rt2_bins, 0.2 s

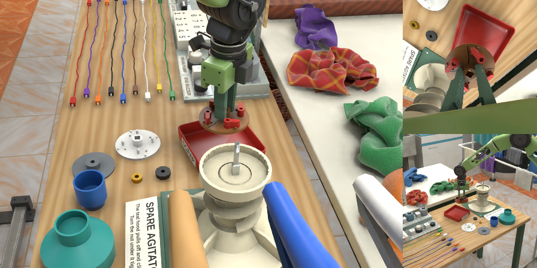R 952 42 128, -1 0 -100, 93 37 -1, 23. Camera 480 -495 665, 47 61 -64, 79 -61 1

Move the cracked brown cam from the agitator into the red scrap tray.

0 140 145 100 128 127 129 208
